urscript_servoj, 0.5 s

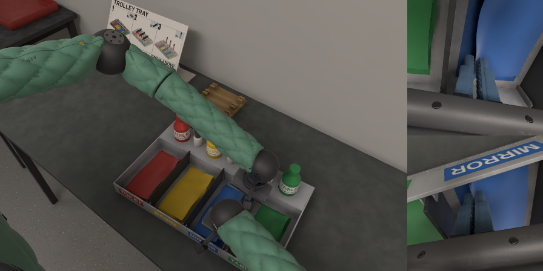R joints 59 65 -96 127 52 -59 66, 539 -256 26, 16 19 -97, -9 98 17, 3. L joints 80 -3 -112 79 84 -77 91, 678 -243 25, -2 18 -98, -9 98 18, 6. Torso joints 794. Base. Camera 186 -472 922, 52 41 -75, 62 -79 0
servoj([1.0289, 1.1283, -1.6707, 2.2221, 0.9021, -1.0300, 1.1582]) # right
rq_move(249) # right
servoj([1.3963, -0.0559, -1.9594, 1.3742, 1.4600, -1.3417, 1.5842]) # left
rq_move(240) # left
set_torso([0.794])
set_base([0.000, 0.000, 0.0000])

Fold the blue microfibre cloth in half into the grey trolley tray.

servoj([1.0301, 1.1299, -1.6694, 2.2230, 0.9052, -1.0306, 1.1563]) # right
rq_move(205) # right
servoj([1.3976, -0.0563, -1.9578, 1.3747, 1.4616, -1.3440, 1.5842]) # left
rq_move(205) # left
set_base([0.000, 0.000, 0.0001])
